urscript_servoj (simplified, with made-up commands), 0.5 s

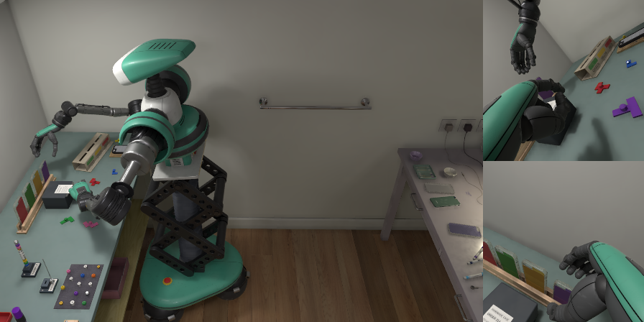R joints 44 22 -36 99 42 -64 38, 568 2 184, -2 50 -87, 98 20 9, 54, tips 15 13 124, 21 81 125, 4 82 126, -13 82 121, -27 84 109. L joints 61 83 -100 125 48 9 7, 369 145 74, 29 -41 -87, -50 71 -50, 0, tips 33 -78 94, 29 -110 121, 5 -40 64, -10 -37 58, -22 -37 54. Torso joints 255. Base. Camera -362 1464 1322, 4 -79 -61, -100 -5 0
right: servoj([0.7651, 0.3887, -0.6310, 1.7258, 0.7381, -1.1251, 0.6714])
right: rq_move(112)
right: set_thumb([0.015, 0.013, 0.124])
right: set_index([0.021, 0.081, 0.125])
right: set_middle([0.004, 0.082, 0.126])
right: set_ring([-0.013, 0.082, 0.121])
right: set_little([-0.027, 0.084, 0.109])
left: servoj([1.0714, 1.4415, -1.7535, 2.1892, 0.8390, 0.1612, 0.1285])
left: rq_move(255)
left: set_thumb([0.033, -0.078, 0.094])
left: set_index([0.029, -0.110, 0.121])
left: set_middle([0.005, -0.040, 0.064])
left: set_ring([-0.010, -0.037, 0.058])
left: set_little([-0.022, -0.037, 0.054])
set_torso([0.255])
set_base([0.000, 0.000, 0.0000])

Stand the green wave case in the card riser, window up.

right: servoj([0.7662, 0.3864, -0.6334, 1.7254, 0.7345, -1.1260, 0.6736])
right: set_ring([-0.013, 0.083, 0.121])
left: servoj([1.0726, 1.4455, -1.7573, 2.1903, 0.8322, 0.1657, 0.1337])
left: set_thumb([0.033, -0.078, 0.095])
left: set_index([0.029, -0.109, 0.122])
left: set_little([-0.022, -0.037, 0.055])
set_base([-0.006, 0.052, -0.0001])
